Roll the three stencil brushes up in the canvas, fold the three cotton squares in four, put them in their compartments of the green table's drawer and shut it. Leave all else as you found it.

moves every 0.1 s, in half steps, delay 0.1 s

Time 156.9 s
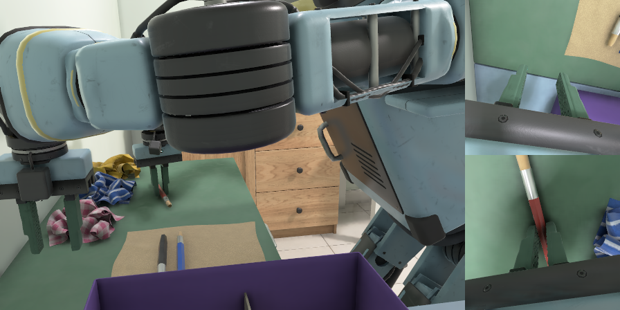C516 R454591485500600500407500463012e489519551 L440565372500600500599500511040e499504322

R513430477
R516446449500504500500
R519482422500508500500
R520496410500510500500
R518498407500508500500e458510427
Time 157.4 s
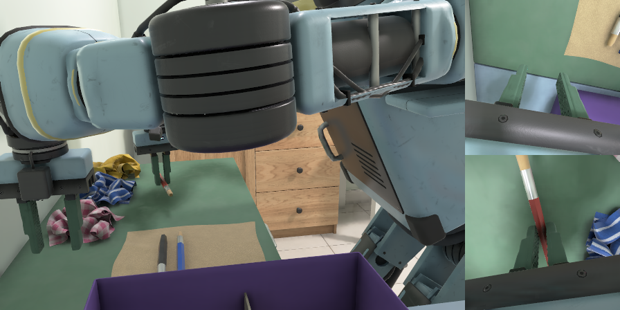C516 R457581475500600500406500466012e485518546 L440565372500600500599500511040e499504322

R520500410500508500500
R520498410500510500500
R520498410500510500500
R518498409500508500500
R520498410500508500500
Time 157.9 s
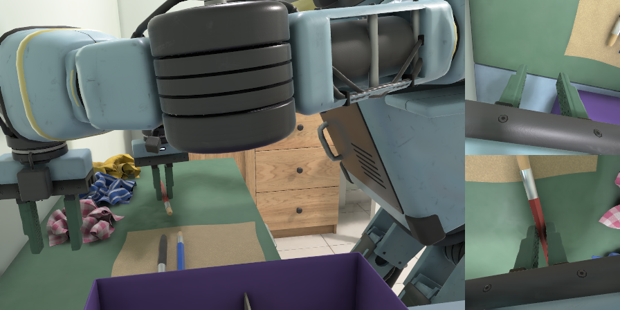C516 R463580448500600500403500475012e474522521 L440565372500600500599500511040e499504322

R520498410500510500500e483504414
R520498410500510500500
R518498409500508500500
R520498412500508500500
R518500411498508502500
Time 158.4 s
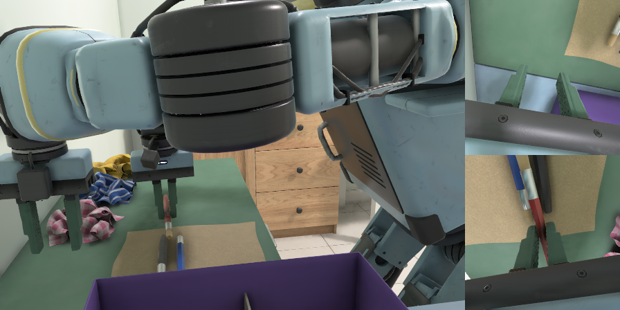C516 R468580425500600500401500483012e471523501 L440565372500600500599500511040e499504322

R517516419498506502500
R513530433
R506534460500500500500
R502528484
R500516498
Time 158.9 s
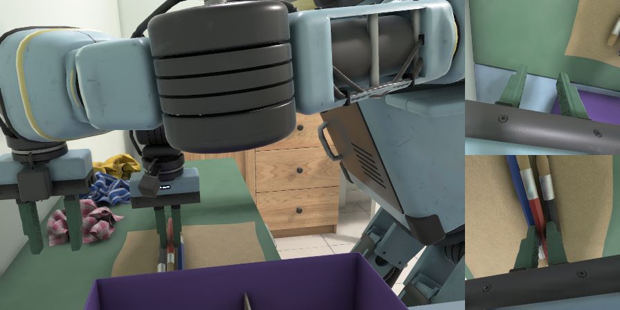C516 R471586406500600500401500487012e474528482 L440565371500600500599500511040e499504322

hold
R500500500
hold
R500500500500500500509
hold
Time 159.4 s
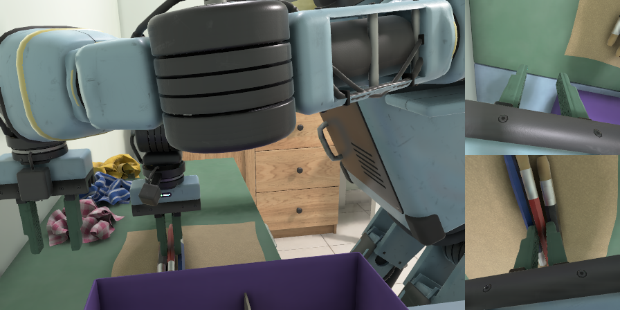C516 R472587406500600500401500487014e474528482 L440565372500600500599500511040e499504322

hold
hold
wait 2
R498474504e492480503 L512516515500498500496
R491454509 L525534533
R473464523 L532542540500500500496
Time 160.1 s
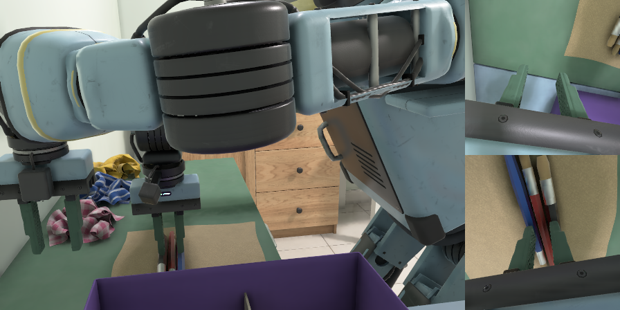C516 R471583407500600500401500487021e473524483 L442567374500600500599500512036e499506322

R454488537500502500503 L530540537
R443500544 L530538535500500500496
R441500544 L531536531e497512506
R443500544 L531534528500502500496
R447504543500502500500 L527536525
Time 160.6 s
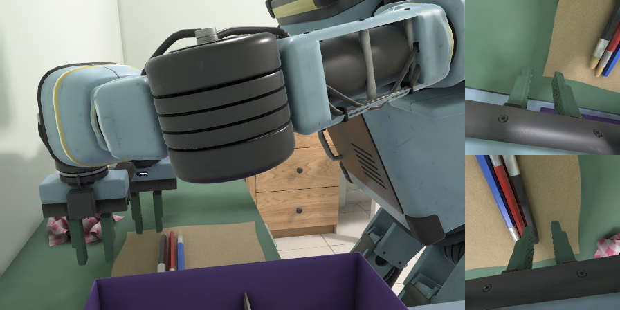C516 R459580416500600500401500488024e471523491 L450577383500600500599500512028e499510324

R463526530 L520546516500500500500
R478546516 L509550509
R492536503 L502532502
R498512500 L500510500
hold
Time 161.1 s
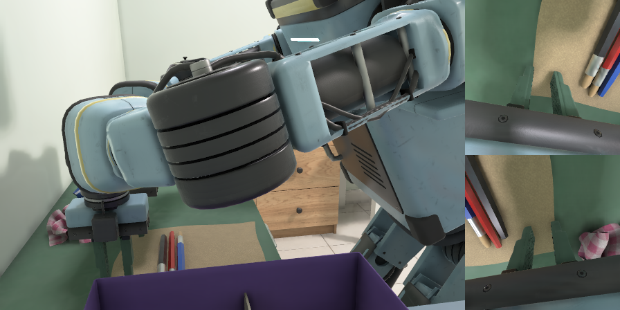C516 R451587422500600500401500489024e472525495 L454587386500600500599500511024e498515325

R502500500 L502500500
hold
hold
R498512500 L502512500
R498522500 L504522500
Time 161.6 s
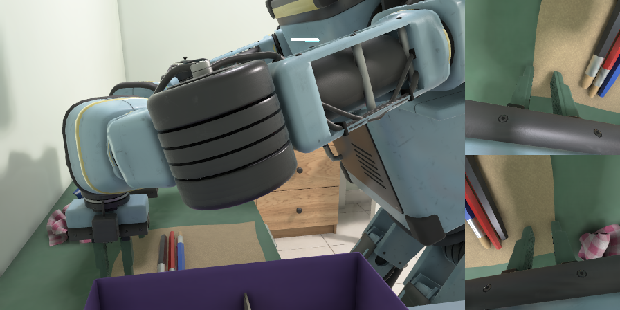C516 R451587422500600500401500489024e472525495 L454587386500600500599500511024e499515325

R498520500 L502522500
R498512500 L498512500
R500506500 L500506500
hold
hold
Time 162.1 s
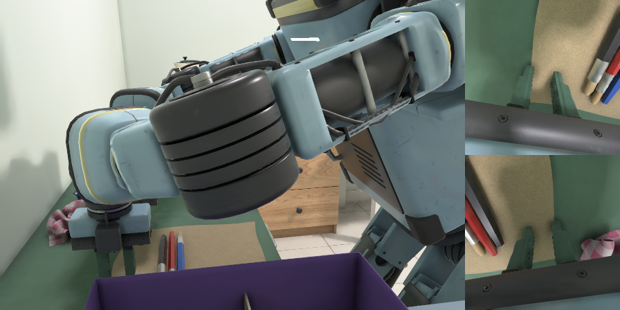C516 R450591422500600500401500489024e472527495 L454591387500600500599500511024e499517326

R502502500500500500495 L502504500500500500495
R504502500
R504502500500500498495 L504504500500500500495
R504502500
R504502500500500500496 L504504498500500498495
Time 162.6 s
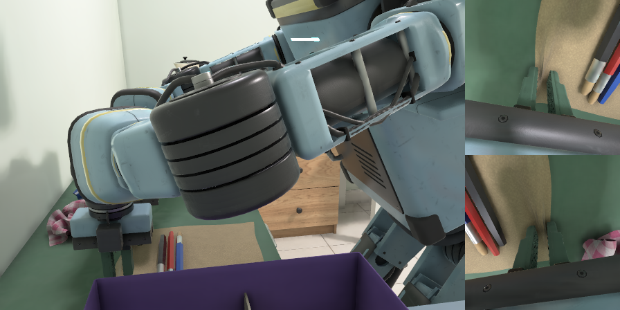C516 R451591422500600500401500489014e472527495 L455591387500600500599500511014e499517326

R504502502500500500495 L506504499
R504502502500500500497 L506504501500500500497
R504502500500500500497 L506504501
R504502500 L506504501500500500497
R504502500500500500497
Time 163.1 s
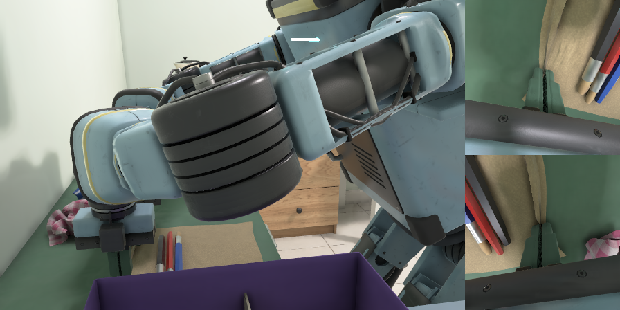C516 R452591422500600500401500489002e472527496 L456591387500600500599500511002e499517325

hold
L502504498500500498504
R500502500500500498504
hold
hold
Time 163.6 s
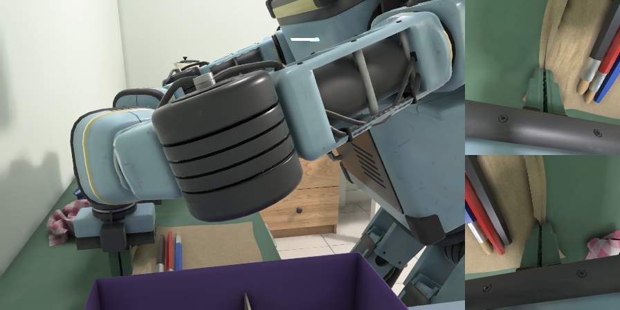C516 R452591422500600500401500489002e472528496 L456591387500600500599500511002e499517325

hold
hold
R502490502501500506500 L504490500499500506500
R504478502501500512500e493482511 L506478501499500512500e505482487
R508468501498500518500 L508468501498500518500
R512468501498500522500 L514468502496498522500
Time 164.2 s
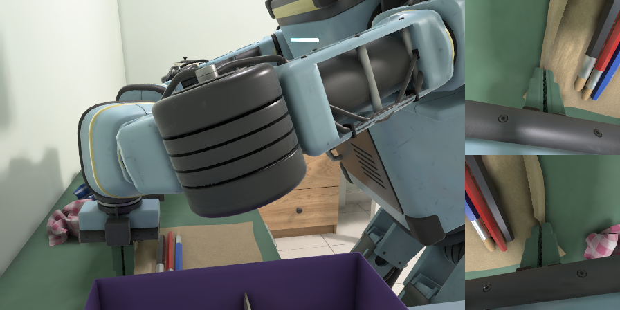C516 R453588423494600500401494489002e472526497 L457588387494600500599506511002e500516324

R518472502497500524500 L518472500495498524500
R522476502497500526500 L520476500497500526500
R524482503497500528500 L524482503497502528500
R526486503499500528500 L528486503495500528500
R528492505499500528500 L528492503495500528500
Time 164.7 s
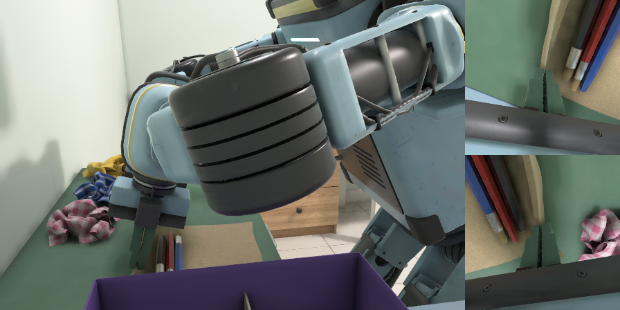C516 R459581423470595496405470489002e471523501 L463581387470595497595530510002e504513318

R526496503497500528500 L526498503497500526500
R524504503497500528500 L526502503497500526500
R524506503499500526500 L524506503497500526500
R514504501500500516500 L514504501498500518500
R504502500
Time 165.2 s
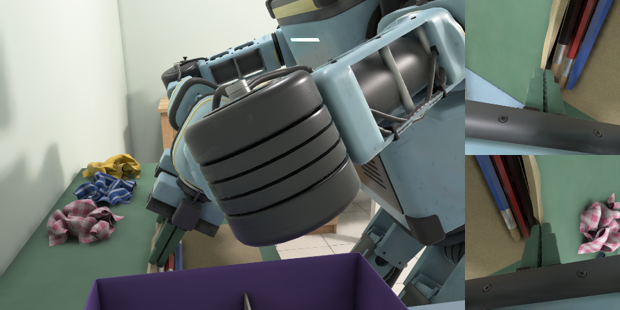C516 R466581424448585494415448490002e471525500 L470581388448585494585552509002e507518316

hold
hold
hold
hold
R504490502500500502500 L504492500500500502500
R510482503500500504500 L510484501500500504500
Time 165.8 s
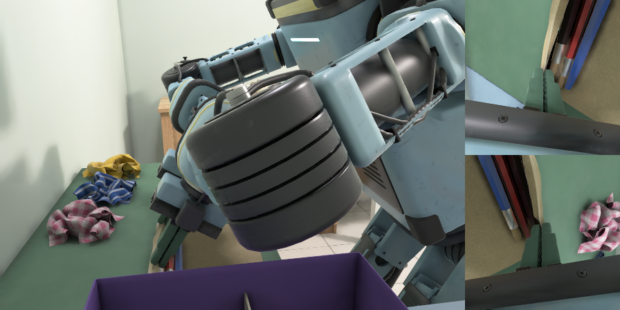C516 R466581424447585494416447490002e471525499 L470581388447585494584553509002e507519316

R512480501500500504500 L512478499500500504500e498488500
R512480501500500504500 L512478499500500504500
R512480501499500506500 L512480501500500504500
R512480501 L512482501498498504500
R508488501500500502500 L508488501
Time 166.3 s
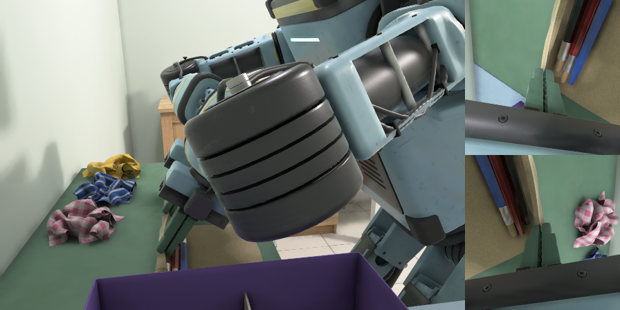C516 R469575424443582494418443491002e471523498 L473575389444582494582557509002e507516316

L502496500500500502500
hold
hold
hold
hold
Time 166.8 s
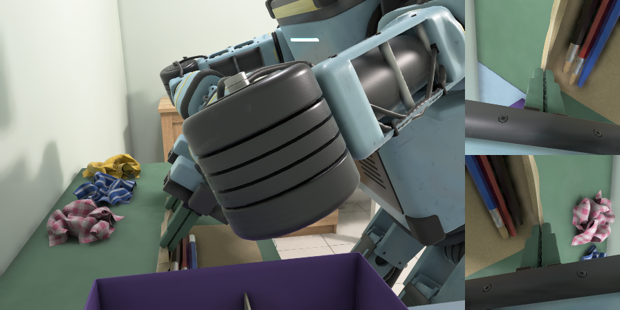C516 R470574425443582494419443491002e471523498 L473574389443582494581558509002e507516316

R514500502500500502500 L512500501500500502500
R526502503500500504500e501500488 L526502503500500504500
R534508504499500508500 L534508504499500506500
R536514504501500510500 L536516504499500508500
R536524504499500512500 L522514502497500506500
